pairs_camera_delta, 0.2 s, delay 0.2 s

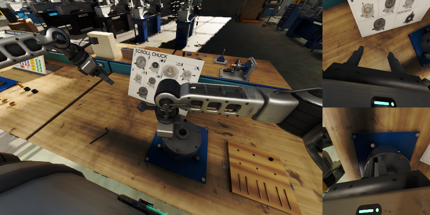R 17 109 421, 0 68 73, 12 -73 68, 12. L -256 -142 521, 42 38 83, 56 61 -56, 70. Base. Head 19 47. Camera 492, 0 -68 -73

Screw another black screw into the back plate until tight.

R: position x=+0 y=+0 z=+0 rotation rx=+0.0 ry=+35.2 rz=+37.5 grip=-12 | base forward=+0 left=+0 turn_left=+0.0 | head pan=+0.0 tilt=-0.1
